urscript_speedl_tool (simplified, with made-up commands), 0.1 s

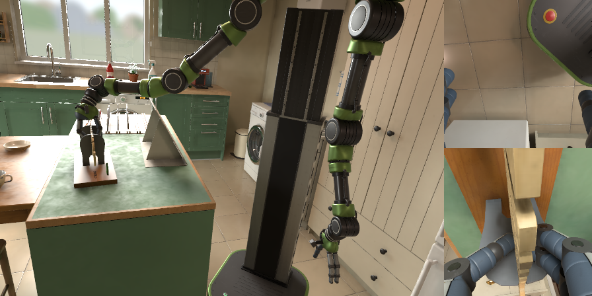R -506 419 1116, 31 87 -39, 87 -9 49, 0, tips 0 -10 145, 12 7 145, -12 7 146. L 492 798 901, 1 100 -9, -15 10 98, 126, tips 0 75 145, 12 -74 147, -12 -74 147. Base. Camera 1427, 3 34 94, 100 -9 0

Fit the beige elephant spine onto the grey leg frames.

right: speedl(in_tool([0.000, 0.000, 0.000, 0.00, 0.00, 0.00]), a=5)
right: rq_move(255)
right: set_thumb([0.000, -0.061, 0.020])
right: set_index([0.000, 0.061, 0.020])
right: set_middle([0.000, 0.071, 0.030])
left: speedl(in_tool([0.000, 0.000, 0.000, 0.00, 0.00, 0.00]), a=5)
left: rq_move(0)
left: set_thumb([0.000, 0.000, 0.000])
left: set_index([0.000, 0.000, 0.000])
left: set_middle([0.000, 0.000, 0.000])
set_base([0.000, 0.000, 0.00])
